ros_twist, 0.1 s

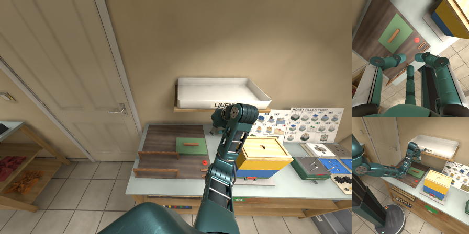R 489 284 1225, 12 16 -98, -37 -91 -19, 23, tips 0 -20 152, 17 10 152, -18 10 153. Base. Head 55 42. Camera 78 69 1692, 43 61 -67, 82 -57 0

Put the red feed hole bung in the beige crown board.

twist: {linear: {x: 0.002, y: -0.006, z: -0.003}, angular: {x: 0.00, y: 0.00, z: 0.00}}
gripper: {position: 0.024}
thumb: {thumb_x: 0.000, thumb_y: 0.000, thumb_z: 0.000}
index: {index_x: 0.000, index_y: 0.000, index_z: 0.000}
middle: {middle_x: 0.000, middle_y: 0.000, middle_z: 0.000}
cmd_vel: {linear: {x: 0.000, y: 0.000}, angular: {z: 0.36}}
head: {pan: 0.00, tilt: 0.00}
